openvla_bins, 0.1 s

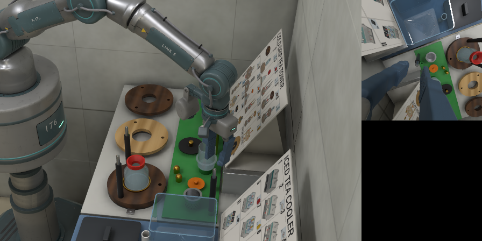R 84 91 1439, -3 77 63, -73 -45 52, 31. Base. Camera 1213, 2 -78 -63

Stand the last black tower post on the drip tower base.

128 128 128 128 128 128 88 128 128 128
